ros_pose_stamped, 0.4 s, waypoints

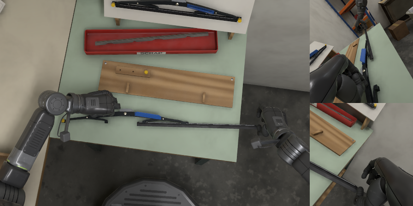R 444 -335 -3, 6 18 -98, 100 4 7, 11, tips 17 28 106, 18 66 107, 6 44 74, -9 40 66, -21 39 60. L 433 153 24, 6 -29 -95, -17 94 -30, 0, tips 21 -44 80, 19 -38 120, 6 -43 74, -10 -41 66, -23 -38 60. Base. Camera 174 -1 1272, 24 1 -97, 7 -100 0
right_pose: {position: {x: 0.4439, y: -0.3348, z: -0.0026}, orientation: {x: -0.686, y: -0.722, z: -0.086, w: 0.040}}
right_gripper: {position: 0.0112}
right_thumb: {thumb_x: 0.0167, thumb_y: 0.0284, thumb_z: 0.1059}
right_index: {index_x: 0.0177, index_y: 0.0656, index_z: 0.1074}
right_middle: {middle_x: 0.0060, middle_y: 0.0436, middle_z: 0.0738}
right_ring: {ring_x: -0.0094, ring_y: 0.0400, ring_z: 0.0663}
right_little: {little_x: -0.0213, little_y: 0.0386, little_z: 0.0596}
left_pose: {position: {x: 0.4334, y: 0.1529, z: 0.0236}, orientation: {x: -0.089, y: 0.985, z: -0.150, w: 0.016}}
left_gripper: {position: 0.0000}
left_thumb: {thumb_x: 0.0215, thumb_y: -0.0436, thumb_z: 0.0804}
left_index: {index_x: 0.0191, index_y: -0.0377, index_z: 0.1200}
left_middle: {middle_x: 0.0059, middle_y: -0.0433, middle_z: 0.0744}
left_ring: {ring_x: -0.0098, ring_y: -0.0405, ring_z: 0.0661}
left_little: {little_x: -0.0225, little_y: -0.0384, little_z: 0.0598}
base: {forward: 0.0000, left: 0.0000, turn_left: 0.000}

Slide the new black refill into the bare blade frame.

right_pose: {position: {x: 0.4413, y: -0.2824, z: 0.0005}, orientation: {x: -0.686, y: -0.721, z: -0.085, w: 0.040}}
right_gripper: {position: 0.0114}
right_thumb: {thumb_x: 0.0173, thumb_y: 0.0288, thumb_z: 0.1062}
right_index: {index_x: 0.0176, index_y: 0.0655, index_z: 0.1073}
right_middle: {middle_x: 0.0058, middle_y: 0.0437, middle_z: 0.0737}
right_ring: {ring_x: -0.0095, ring_y: 0.0402, ring_z: 0.0657}
right_little: {little_x: -0.0211, little_y: 0.0386, little_z: 0.0597}
left_pose: {position: {x: 0.4323, y: 0.1549, z: 0.0158}, orientation: {x: -0.088, y: 0.985, z: -0.147, w: 0.015}}
left_thumb: {thumb_x: 0.0216, thumb_y: -0.0441, thumb_z: 0.0808}
left_index: {index_x: 0.0175, index_y: -0.0394, index_z: 0.1209}
left_middle: {middle_x: 0.0059, middle_y: -0.0433, middle_z: 0.0743}
left_ring: {ring_x: -0.0097, ring_y: -0.0405, ring_z: 0.0664}
left_little: {little_x: -0.0225, little_y: -0.0383, little_z: 0.0603}
base: {forward: 0.0001, left: 0.0000, turn_left: 0.000}
